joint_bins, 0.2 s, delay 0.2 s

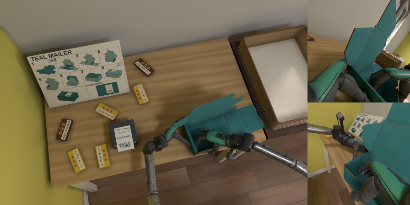R joints 71 8 -76 72 72 -43 20, 522 190 841, -23 35 -91, 72 69 9, 62, tips 15 11 125, 21 90 125, 4 85 125, -13 86 122, -27 88 109. L joints 40 43 -26 61 125 -60 -19, 594 253 859, -10 -91 -41, -98 16 -11, 96, tips 14 13 122, 21 -105 124, 4 -104 126, -13 -104 122, -28 -103 102. Torso joints 226. Base. Camera 252 442 2121, 37 -2 -93, -5 -100 0

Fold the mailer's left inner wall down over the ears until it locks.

128 127 129 125 132 127 124 170 128 126 128 128 128 128 128 128 128 128 128 128 128 128 128 127 129 128 129 128 129 130 233 128 128 128 128 128 128 128 128 128 128 128 128 128 128 128 128 128 128 128
